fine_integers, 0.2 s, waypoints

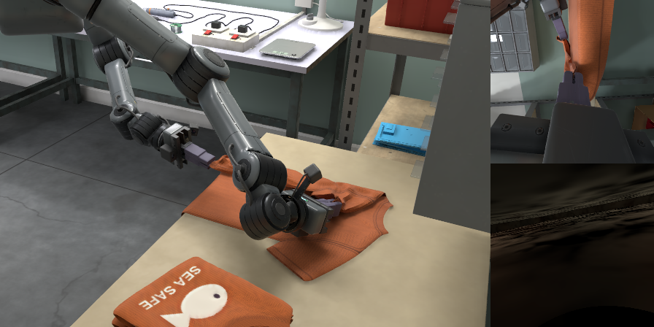R 510 -593 780, 87 39 -31, -41 91 0, 3. L 326 -319 769, 53 -84 -7, 13 17 -98, 2. Base. Camera 25 -1396 1366, 30 83 -47, 95 -32 4
51009,-59327,77970,-3940,18556,2912,283,32636,-31915,76916,-3623,19604,-17188,165,0,0,0

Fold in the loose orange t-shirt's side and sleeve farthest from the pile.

50953,-59336,77955,-3925,18559,2906,69,32448,-31845,76700,-3958,19486,-17567,59,2,2,3
